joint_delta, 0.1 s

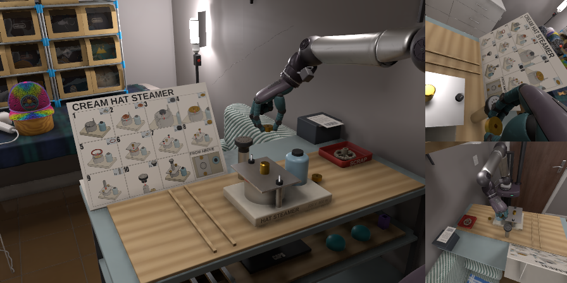R joints 10 31 5 69 32 63 -70, 638 36 182, 0 -1 -100, 60 80 0, 20, tips 15 28 124, 23 62 125, 6 64 125, -10 42 56, -22 42 51. Torso joints 593. Base. Camera -161 690 586, 79 -47 -40, -52 -85 -2

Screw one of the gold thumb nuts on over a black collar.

R503537547427490621398485t501517495i499493498m500491497r500500500l500500500 B500500500
